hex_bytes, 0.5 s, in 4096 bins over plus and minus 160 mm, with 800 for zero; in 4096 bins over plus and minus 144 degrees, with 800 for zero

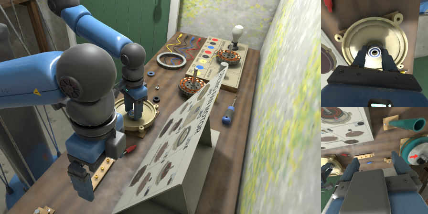R -83 393 256, 0 100 0, -39 0 -92, 94. L -55 559 613, 0 100 0, -65 0 76, 44. Base. Camera 1395, 5 65 76, 100 -8 0

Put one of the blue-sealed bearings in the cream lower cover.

80080080080080080000080180176D800800800887800800800
